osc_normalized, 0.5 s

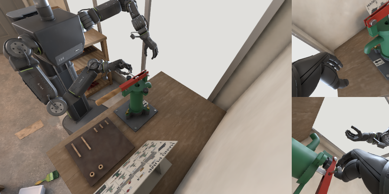R 510 57 323, 97 -23 3, 23 96 17, 10, tips 13 28 104, 20 50 105, 5 52 105, -9 36 47, -18 35 43. L 523 280 309, 0 0 -100, -100 0 0, 35, tips 12 -16 105, 18 -63 105, 3 -63 105, -10 -63 102, -23 -64 91. Base. Camera 855 -434 839, -26 58 -77, 87 49 7

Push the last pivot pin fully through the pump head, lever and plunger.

[0.076, -0.020, 0.001, 0.003, -0.003, 0.003, 1.00, 0.000, 0.000, 0.000, 0.000, 0.000, 0.000, 0.000, 0.000, 0.000, 0.000, 0.000, 0.000, 0.000, 0.000, 0.000, 0.000, 0.000, 0.000, 0.000, 0.000, 0.000, 0.13, 0.000, 0.000, 0.000, 0.000, 0.000, 0.000, 0.000, 0.000, 0.000, 0.000, 0.000, 0.000, 0.000, 0.000, 0.000, 0.000, 0.000, 0.000]
